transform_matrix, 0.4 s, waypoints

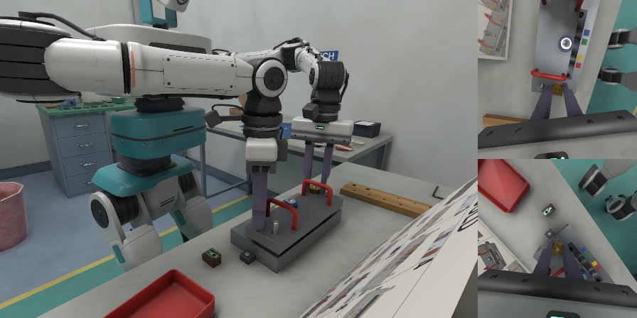R 488 -150 77, 1 0 -100, -51 86 0, 25. L 530 53 79, 0 0 -100, -99 -13 0, 27. Base. Camera 699 -528 344, -53 78 -32, 82 57 1
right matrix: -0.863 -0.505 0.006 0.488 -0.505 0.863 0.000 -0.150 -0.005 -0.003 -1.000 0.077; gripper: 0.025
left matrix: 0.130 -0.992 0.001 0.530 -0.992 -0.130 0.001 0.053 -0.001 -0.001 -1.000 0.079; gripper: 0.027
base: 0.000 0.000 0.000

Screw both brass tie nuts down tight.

right matrix: -0.943 0.332 -0.001 0.488 0.332 0.943 0.005 -0.150 0.003 0.005 -1.000 0.078; gripper: 0.000
left matrix: -0.673 -0.739 0.003 0.530 -0.739 0.673 -0.001 0.053 -0.001 -0.002 -1.000 0.080; gripper: 0.000
